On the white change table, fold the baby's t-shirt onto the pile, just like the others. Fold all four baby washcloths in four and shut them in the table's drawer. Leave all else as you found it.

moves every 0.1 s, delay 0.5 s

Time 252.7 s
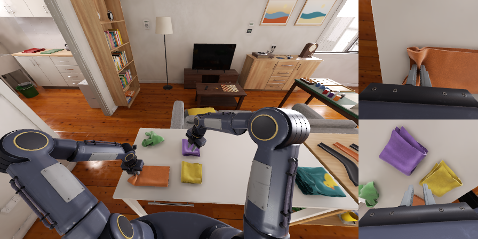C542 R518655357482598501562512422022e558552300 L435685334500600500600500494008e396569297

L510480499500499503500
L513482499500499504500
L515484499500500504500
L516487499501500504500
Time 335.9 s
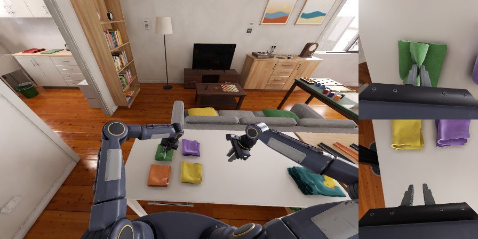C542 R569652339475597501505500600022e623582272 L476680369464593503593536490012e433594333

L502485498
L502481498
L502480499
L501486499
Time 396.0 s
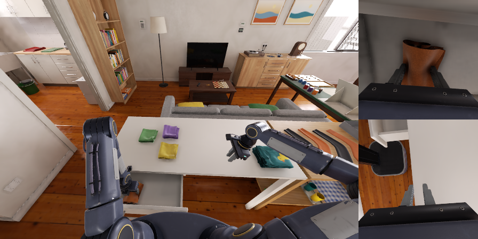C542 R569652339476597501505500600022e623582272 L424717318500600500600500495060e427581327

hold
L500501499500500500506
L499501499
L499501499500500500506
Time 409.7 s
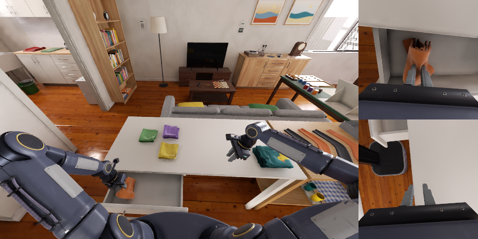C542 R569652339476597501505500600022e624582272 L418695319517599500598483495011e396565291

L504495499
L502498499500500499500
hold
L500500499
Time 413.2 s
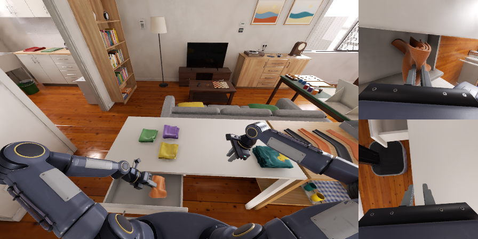C542 R569652339476597501505500600022e623582272 L464690317562579496579438495010e385583295

L473506501500500502500
L473505500500500504500
L473504500500500505500
L473503501500500505500
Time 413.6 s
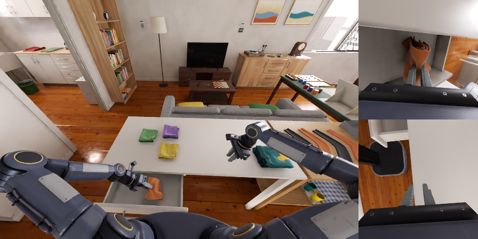C542 R569652339476597501505500600022e624582272 L454697317561579496579439495010e381588291

L473502501500500505500
L477501501500500505500
L482501500501500504500
L491500500
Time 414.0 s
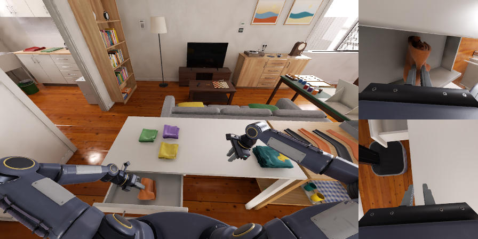C542 R569652339476597501505500600022e624582272 L442699318557582496582443495010e379587287

L497500500500500501500
L500499499
L501499499500500501500
hold
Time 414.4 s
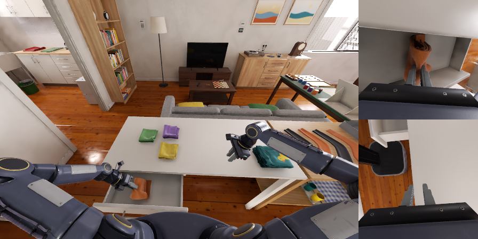C542 R569652339476597501505500600022e624582272 L431700319551586497586449495010e379584284

hold
hold
L497501499500500501500
L494504499500500502500
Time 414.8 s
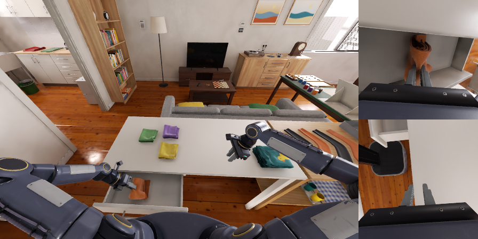C542 R569652339476597501505500600022e624582272 L431700319550586497586450495010e379584285

L492506500501500502500
L490507500501500503500
L489507499500500503500
L489507500500500503500
L489508500501499504500
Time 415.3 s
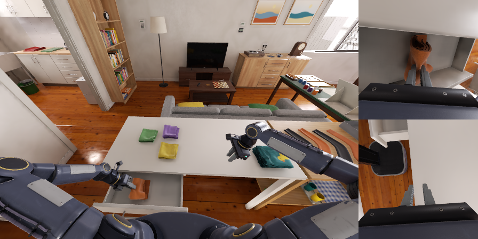C542 R569652339476597501505500600022e624582272 L430702319549587497587451495010e380584285

L489508500501499504500
L489508500500500505500
L489508500500500505500
L489508500501500505500
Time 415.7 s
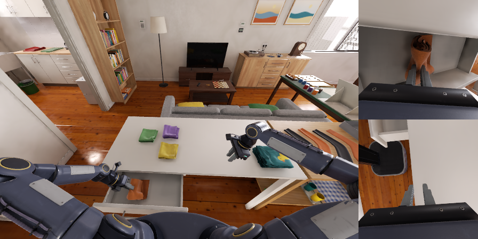C542 R569652339476597501505500600022e624582272 L426705319546589497589454495010e379585285

L489508500501500505500
L491506499500500505500
L494505499500500504500
L497502499
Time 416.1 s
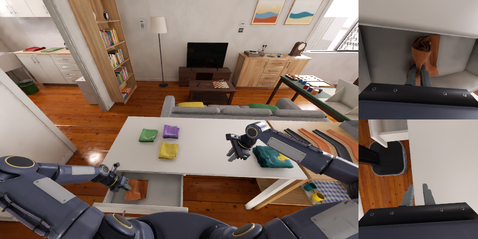C542 R569652339476597501505500600022e624582272 L420709319540592498592460495010e380586288

hold
hold
hold
R491501497499503501500
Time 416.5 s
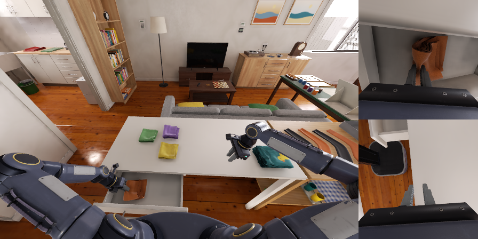C542 R569652339476597501505500600022e624582272 L417712319534594498594466495009e381586290

R480502496498507501497
R470503495497510501500
R464505494497513502500
R461507494497514503500e491498519
R462507494496514503496e490500521
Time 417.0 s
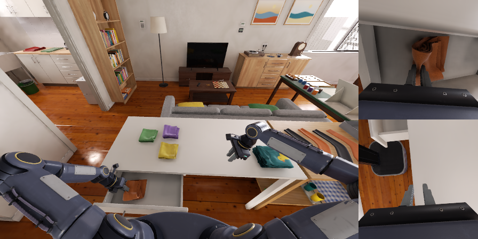C542 R568652339475597501507501600022e623582273 L416712319534594498594466495009e381586290

R462507494496514503500e488498521
R462507493496514503500e486498521
R463508493496514502500e485498522
R463509493496514502496
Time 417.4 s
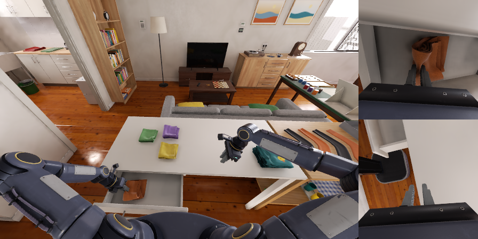C542 R555654337473596501523506597019e620580280 L417712319534594498594466495009e381586290

R464508494497513503500
R464509494496513503500
R464510493496514503500
R464510493495514503500e479502524
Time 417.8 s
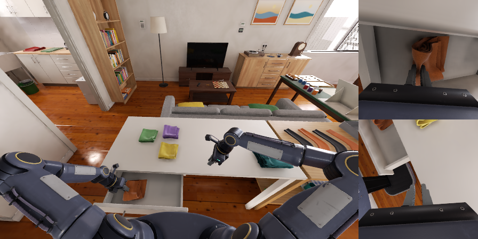C542 R538658335470595501542513590015e613579289 L417712319534594498594466495009e381586290

R465510493495513504500e479505523
R466511493495513504497e477504522
R466512492494513504500
R466512492494513504500
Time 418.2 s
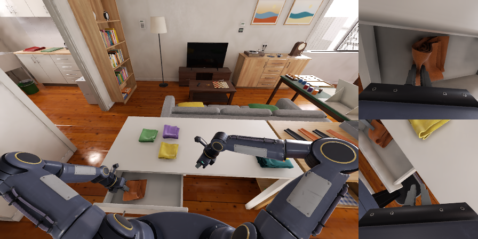C542 R522662333467594501559520578011e604577300 L417712319534594498594466495009e381586290

R467513492494513504500 L500500499
R468513492495513504500
R468514492495513504500e469504517
R467515492494513504495
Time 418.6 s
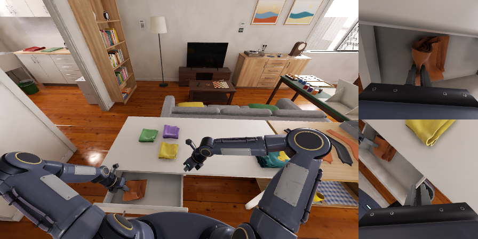C542 R506668330462593501572529563011e594579310 L417712319534594498594466495009e381586290

R467516493494513504500
R468516495495513504500
R468517495495513504500
R468518496495512504500e460507509
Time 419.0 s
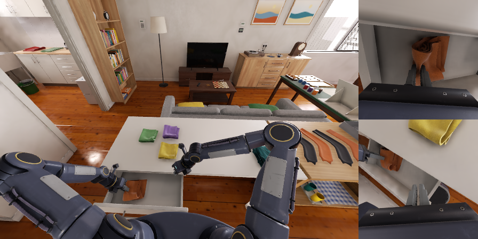C542 R491674327457590501581538545005e581580318 L417712319534594498594466495009e381586290

R467520496495510504500
R466522497495508504500
R466524498496507504500
R467526498497507504500
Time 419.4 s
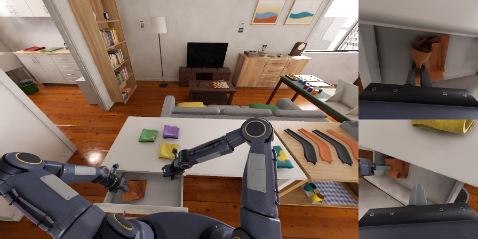C542 R475683325452588502586547522000e563581323 L417712319534594498594466495009e381586290

R469527498497507503500
R471530499496507503500
R475532500497505503500
R479533500499503502500
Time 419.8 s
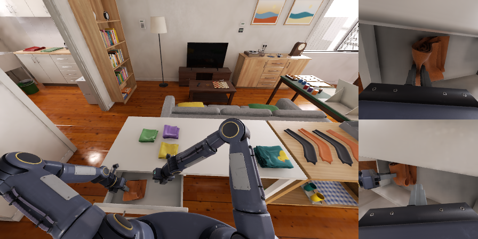C542 R461691324448585502585552508000e546588327 L417712319534594498594466495009e382586290

R486529501500502501500
R492522501
R496512500
hold
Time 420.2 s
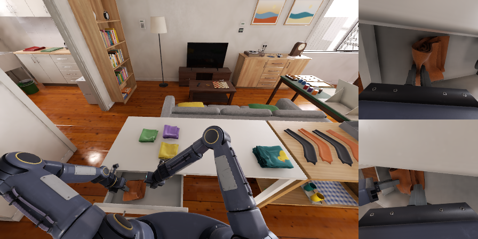C542 R447705323444583503583556497000e537605330 L417712319534594498594466495009e382586290

hold
hold
hold
hold
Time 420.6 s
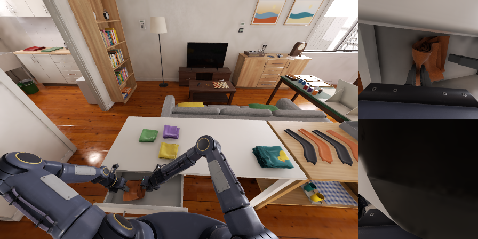C542 R442716323443582503582557495000e533617331 L417712319534594498594466495009e382586290

R502499499
hold
hold
R501499499
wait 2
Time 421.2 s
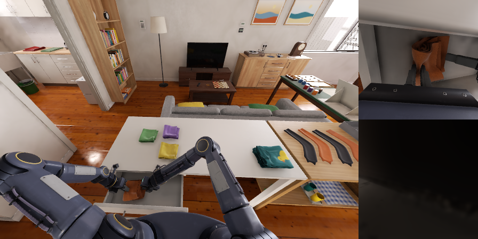C542 R441716324443582503582557495000e533617331 L417712319534594498594466495009e382586290

R501501499
R501502499
R501502499
R501502499
R501502499
R501502500
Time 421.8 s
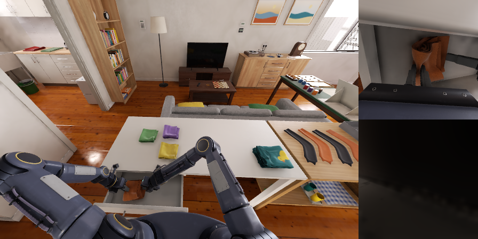C542 R442717324443582503582557495000e534617331 L417712319534594498594466495009e382586290

R501502500500500501500
R501503499
R501503499
R501499499
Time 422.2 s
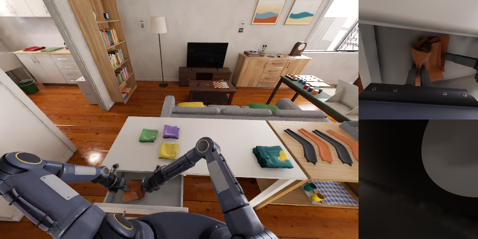C542 R442718324443582503582557495000e534618331 L417712319534594498594466495009e382586290

hold
hold
hold
hold
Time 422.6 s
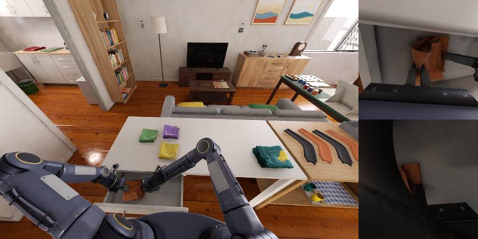C542 R442719324442582503581558495000e534620331 L417712319534594498594466495009e382586290

hold
L501496499500501499500
L502493499500501498500
L503490499501501497500
L504488499501502496500
L504489499500502495500
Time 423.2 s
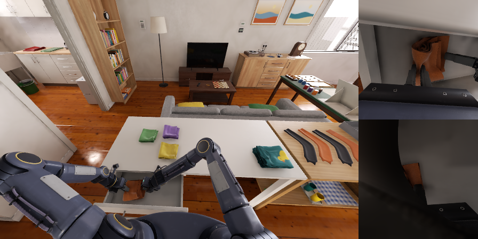C542 R442718324443582503582558495000e534619331 L417712319534594498594466495009e382586290

L505491499500502495500
L507492498501502496500
L509492498501501496500
L511493497500501495500
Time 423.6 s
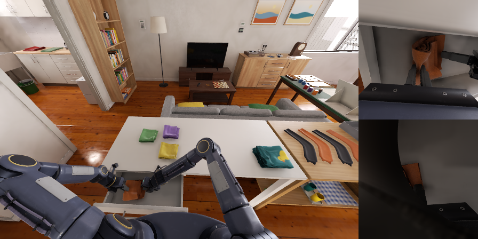C542 R442718324443582503582558495000e534619331 L418709319539592498592461493009e380585287

L512494497500501495500
L512497497501501496500
L511500498501502497500
L509502499
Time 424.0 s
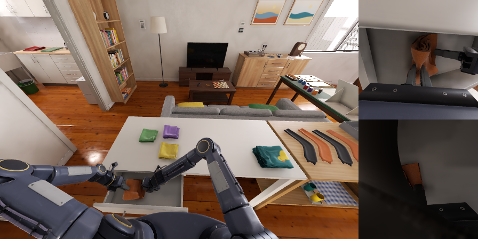C542 R442718324443582503582558495000e534619331 L421705319545589498589455491009e379585283

L507502499
L504501498
hold
hold
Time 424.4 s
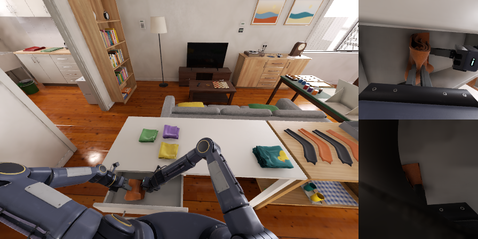C542 R442718324443582503582558495000e534619331 L425704318549587497586451489009e378587282

hold
hold
hold
L502500500
